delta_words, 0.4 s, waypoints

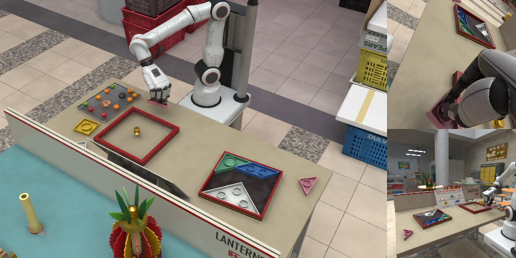R -127 1255 1645, 0 100 1, 65 1 -76, 0, tips 22 58 176, 23 75 178, 9 63 89, -14 60 80, -31 59 73. Base. Camera 1348, 2 66 75, 100 -2 0

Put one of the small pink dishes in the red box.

R right 48 near 105 cw 20 open 1t501513496i502487495m500500500r500501500l501500500 B500500500
